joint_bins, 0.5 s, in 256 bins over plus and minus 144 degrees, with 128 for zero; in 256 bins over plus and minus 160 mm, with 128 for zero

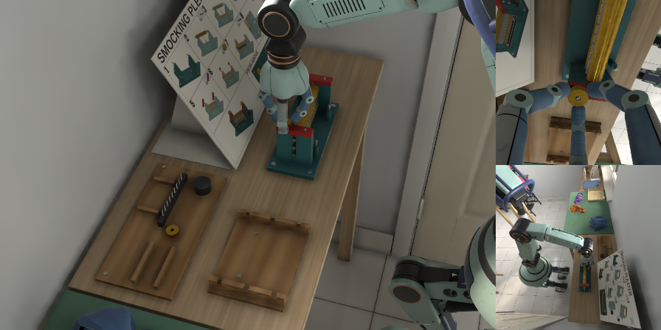R joints 3 4 99 1 65 -164, 445 -21 113, -1 0 -100, -94 33 1, 24, tips 0 -20 147, 17 10 147, -18 10 147. Torso joints 81. Base. Camera 171 927 1051, 24 -64 -73, -95 -31 -4

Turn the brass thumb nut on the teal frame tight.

128 128 128 128 128 145 5 128 144 120 110 117 116 146 118 117 128 128 128 128
